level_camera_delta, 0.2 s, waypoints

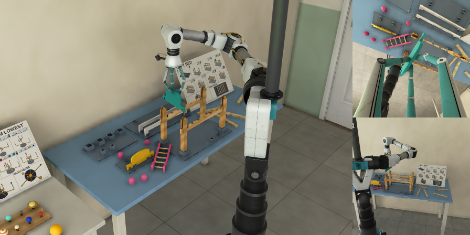R -14 958 1824, 0 100 1, 78 0 62, 16, tips 0 -9 198, 15 8 199, -16 8 199. Base. Camera 1296, 0 52 85, 100 0 0

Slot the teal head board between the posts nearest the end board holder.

R516518507500487499485t500508497i498493498m501493498 B500500500
